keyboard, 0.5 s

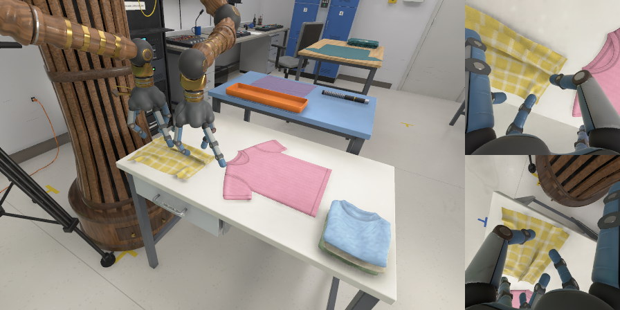R -279 458 795, 0 100 0, 74 -1 67, 47, tips 0 -34 179, 144 0 159, 0 33 178, -140 0 163. L -101 457 695, 0 100 1, 74 0 67, 47, tips 0 34 179, 140 0 163, 0 -33 179, -146 0 157. Base. Camera 1231, 4 57 82, 100 -6 0

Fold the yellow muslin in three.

R> a5 f11 s7 q1 ring -2 0 -2 L> a3 f11 s3 q1
